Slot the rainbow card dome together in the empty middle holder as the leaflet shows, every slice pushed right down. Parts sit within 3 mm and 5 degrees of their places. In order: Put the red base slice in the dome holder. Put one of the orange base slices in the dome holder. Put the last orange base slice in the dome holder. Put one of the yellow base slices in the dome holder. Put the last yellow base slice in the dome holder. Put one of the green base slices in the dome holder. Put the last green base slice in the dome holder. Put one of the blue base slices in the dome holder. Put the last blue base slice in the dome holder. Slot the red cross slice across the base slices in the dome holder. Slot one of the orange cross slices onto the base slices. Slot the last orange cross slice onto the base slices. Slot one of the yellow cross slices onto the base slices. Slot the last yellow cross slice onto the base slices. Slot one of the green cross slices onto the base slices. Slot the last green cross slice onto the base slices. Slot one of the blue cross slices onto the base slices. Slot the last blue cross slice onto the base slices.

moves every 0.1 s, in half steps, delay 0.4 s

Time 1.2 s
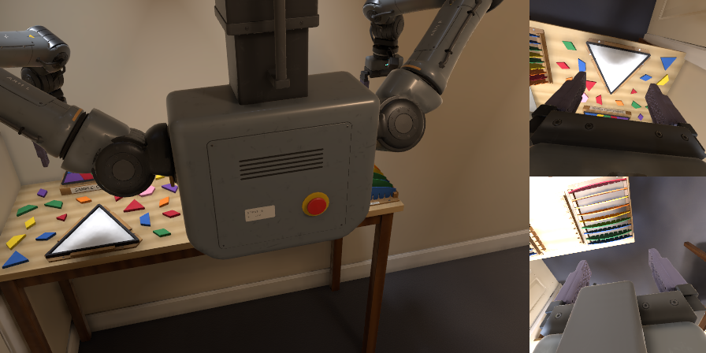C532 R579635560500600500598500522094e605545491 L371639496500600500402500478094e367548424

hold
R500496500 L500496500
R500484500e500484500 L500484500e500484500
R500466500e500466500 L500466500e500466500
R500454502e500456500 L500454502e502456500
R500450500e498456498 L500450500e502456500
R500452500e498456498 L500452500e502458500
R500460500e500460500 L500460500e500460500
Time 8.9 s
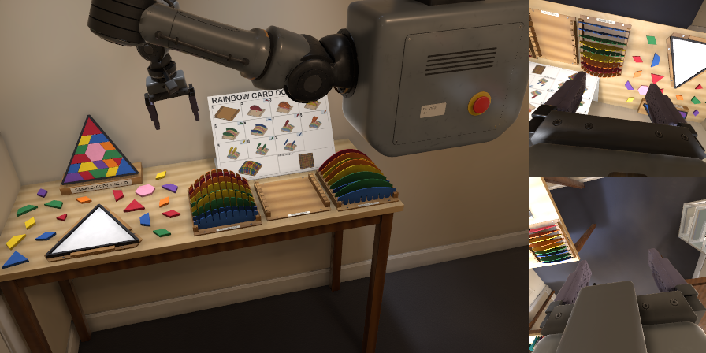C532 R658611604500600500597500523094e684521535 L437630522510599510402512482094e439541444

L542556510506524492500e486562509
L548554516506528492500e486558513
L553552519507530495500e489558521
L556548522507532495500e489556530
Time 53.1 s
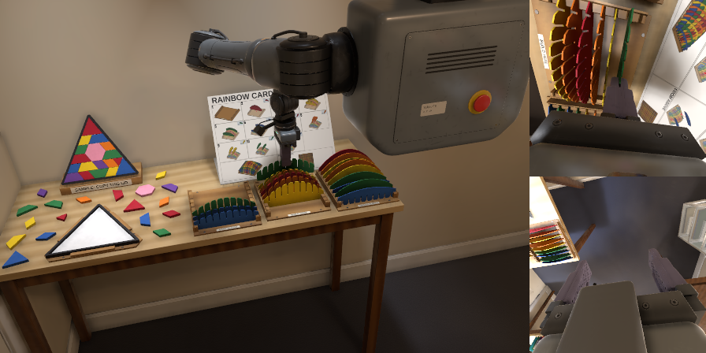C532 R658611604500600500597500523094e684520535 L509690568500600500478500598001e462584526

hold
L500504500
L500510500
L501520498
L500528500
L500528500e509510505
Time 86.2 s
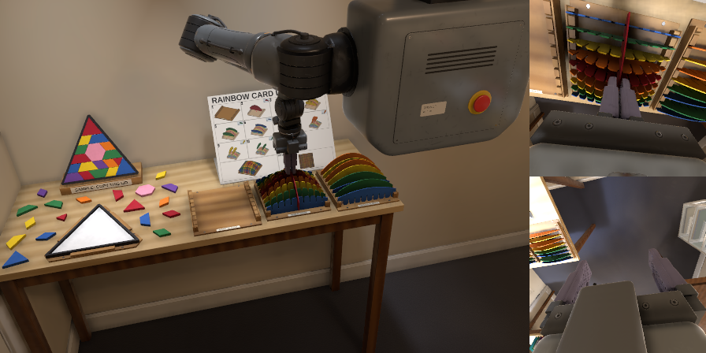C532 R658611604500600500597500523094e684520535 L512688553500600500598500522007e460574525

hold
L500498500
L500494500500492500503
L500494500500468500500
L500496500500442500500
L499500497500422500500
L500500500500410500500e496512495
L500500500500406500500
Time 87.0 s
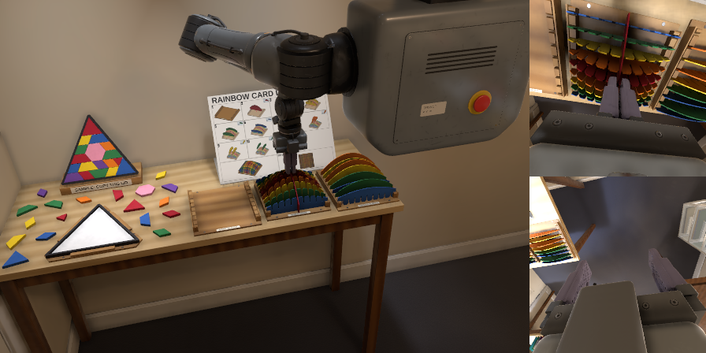C532 R658611604500600500597500523094e684520535 L512687553500600500597500524007e460574525

L500500500500404500500
L500500500498404499500
L500500500498408499500
L500502500500424500500
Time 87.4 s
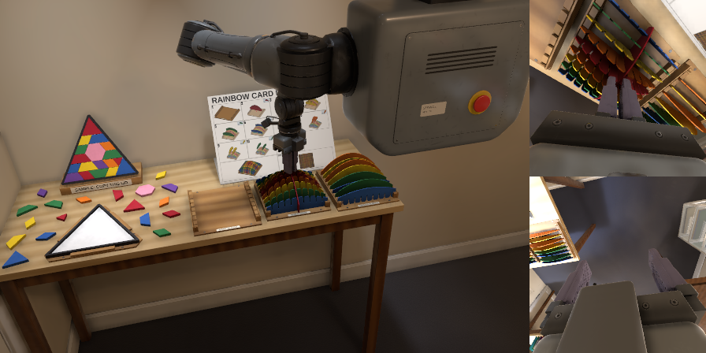C532 R658611604500600500597500523094e684521535 L512687553500600500569500572010e458577523

L500504500500446500500e501508498
L499506502499472502500
L499510502
L501510498500500500500
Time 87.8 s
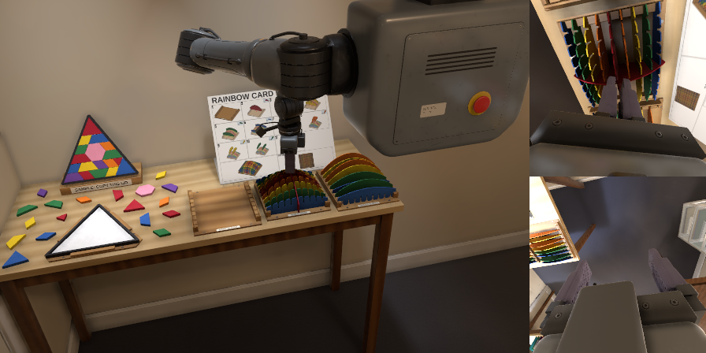C532 R658611604500600500597500523094e684521535 L512687553500600500504500600010e456582521

hold
hold
L501492498
L501478498
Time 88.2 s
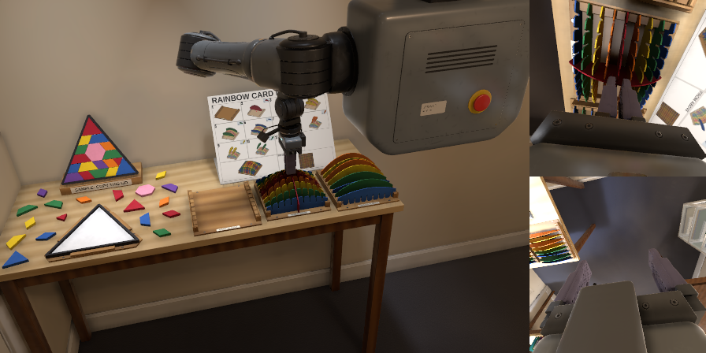C532 R658611604500600500597500523094e684520535 L512688553500600500479500598010e457584521

L499468502
L503468504
L516480508
L535494520
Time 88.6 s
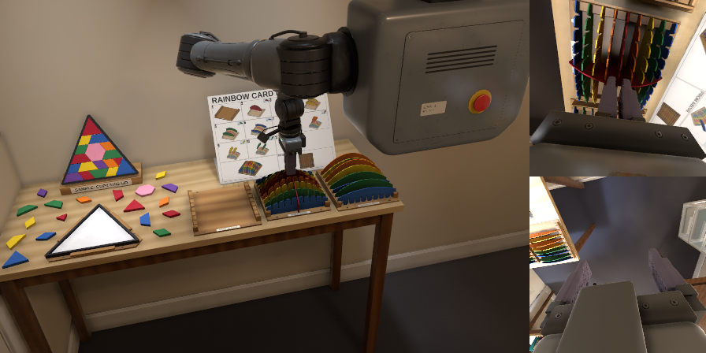C532 R658611604500600500597500523094e684520535 L512688553500600500479500598010e456583521

L563500535
L585500549e575506559
L601500557e593504564
L606500560e604504561
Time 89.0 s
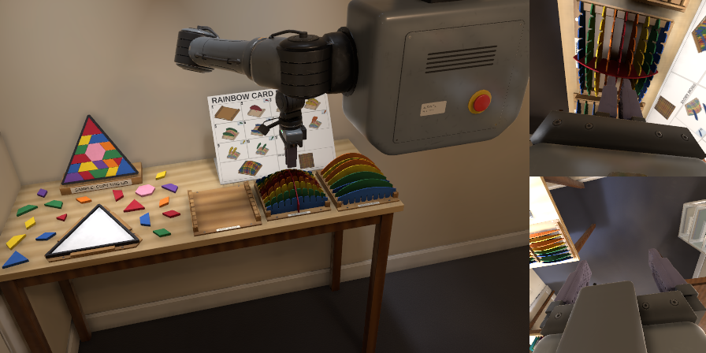C532 R658611604500600500597500523094e684520535 L514682554500600500479500598010e457580522

L608500561
L606500560
L596500554
L580502546
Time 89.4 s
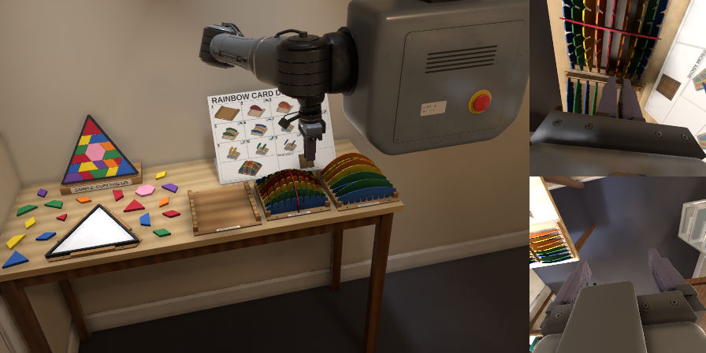C532 R658611604500600500597500523094e684520535 L531682564500600500479500598010e472582534

L555512533
L533524519
L514540507
L504548502
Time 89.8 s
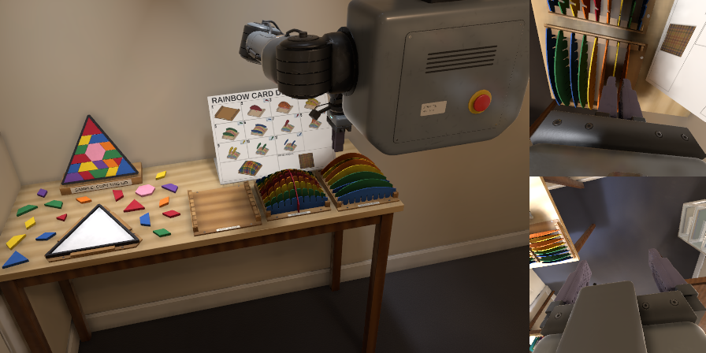C532 R658611604500600500597500523094e684520535 L552682575500600500479500598010e496584543

L500536500
L498520499
hold
L500502500
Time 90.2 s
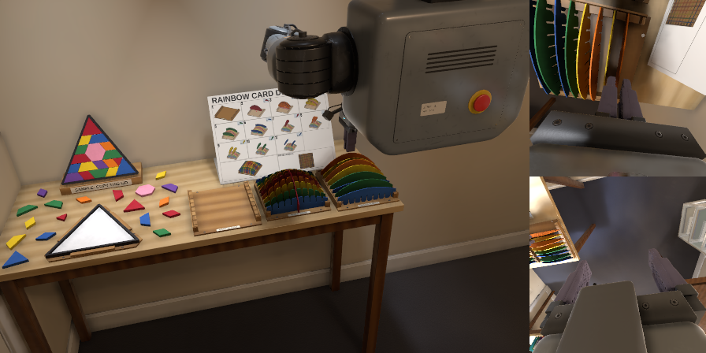C532 R658611604500600500597500523094e684520535 L563687582500600500479500598010e508588545

hold
hold
L500500500500500500490
hold
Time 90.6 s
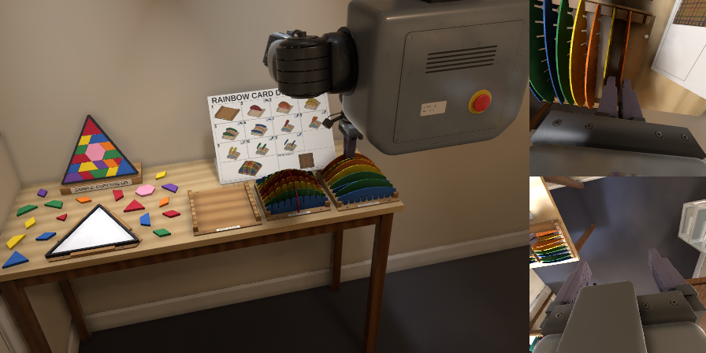C532 R658611604500600500597500523094e684520535 L563693582500600500479500598010e509591544

hold
hold
hold
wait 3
L500490500
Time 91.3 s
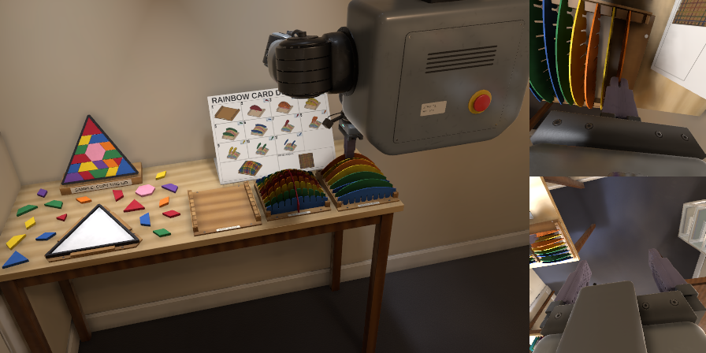C532 R658611604500600500597500523094e684520535 L563693582500600500479500598002e509591544

L500476500
L500448500e488464505
L498422499e481446506
L489410494498508499500e473424504
L475412487498520499500e465410502
